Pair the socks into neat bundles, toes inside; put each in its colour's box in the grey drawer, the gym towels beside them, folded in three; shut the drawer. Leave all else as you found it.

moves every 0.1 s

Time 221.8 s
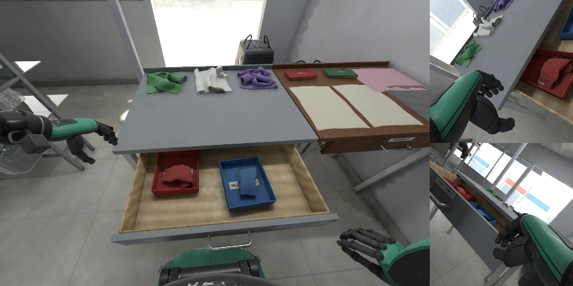C551 R588624261466580549454440565008t515535624i521558625m504559625r487559622l472561609e626518228 L417592316500600500458500409060t515490625i521416625m504416625r488415621l472413609e371534219 E495542

R497532500
R498524500501500500500
R498516500
R499509500500500500500
hold
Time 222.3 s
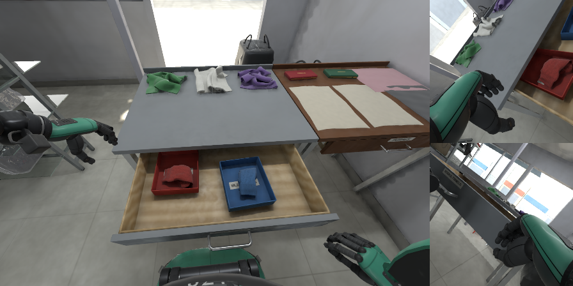C551 R587635261464578551455438564008t515535624i521558625m504559625r487559622l472561609e628532233 L417592316500600500458500409060t515490625i521416625m504416625r488415621l472413609e371534219 E495542

hold
R500500500
R500500502
R500500504
R499500505
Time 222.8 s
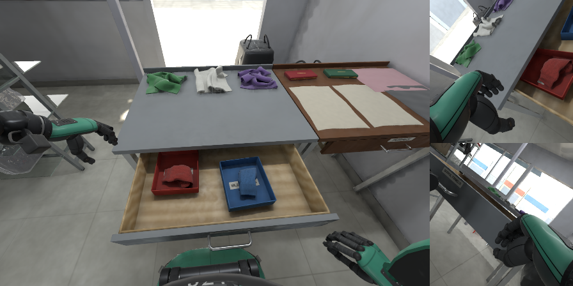C551 R587636262465579551455438564008t515535624i521558625m504559625r487559622l472561609e628532233 L417592316500600500458500409060t515490625i521416625m504416625r488415621l472413609e371534219 E495542

R499500506
R499499507
R500499507
R499500507
R499500507
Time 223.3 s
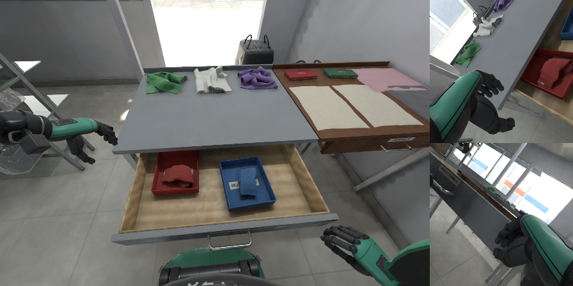C551 R587636266465579551455438564008t515535624i521558625m504559625r487559622l472561609e628532233 L417592316500600500458500409060t515490625i521416625m504416625r488415621l472413609e371534219 E495542

R499500507
R500499508
R499499509
R499500510
R499500512
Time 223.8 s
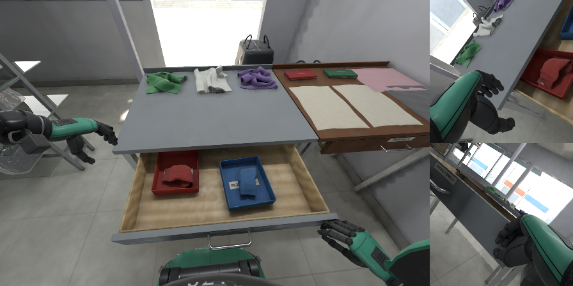C551 R587636270465579551455438564008t515535624i521558625m504559625r488556621l473561609e628532233 L417592316500600500458500409060t515490625i521416625m504416625r488415621l472413609e371534219 E495542

R499500516
R498500519r499504501
R498500521
R498500523r499505501
R498500525r499506501
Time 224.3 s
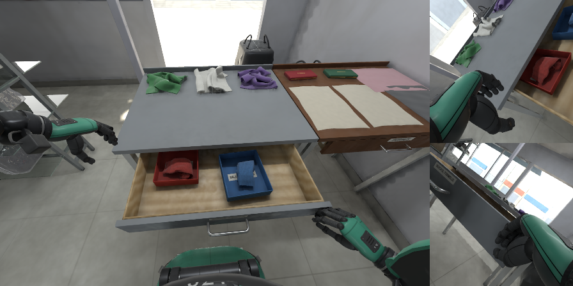C551 R586635280465579551455438564008t515535624i521558625m504559625r488556621l473561609e628532234 L417592316500600500458500409060t515490625i521416625m504416625r488415621l472413609e371534219 E495542

R498500527r499506502
R498500528r499507502
R498500528
R497500528r499507502
R497500529r499507502
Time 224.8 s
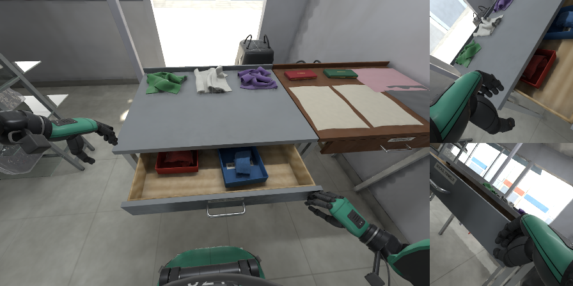C551 R585636293465579551455438564008t515535624i521558625m504559625r488557621l473561609e628534236 L417592316500600500458500409060t515490625i521416625m504416625r488415621l472413609e371534219 E495542

R497500529
R497500528r499507502
R497499528
R497499528
R497499529
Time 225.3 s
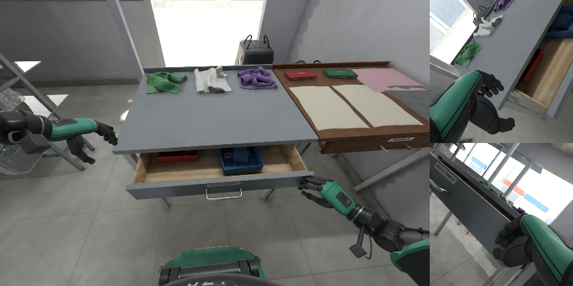C551 R583636307465579551455438564008t515535624i521558625m504559625r488559621l473561609e627537238 L417592316500600500458500409060t515490625i521416625m504416625r488415621l472413609e371534219 E495542

R497499529
R497500528r499507502
R497499527
R497499526
R497499525r499506502
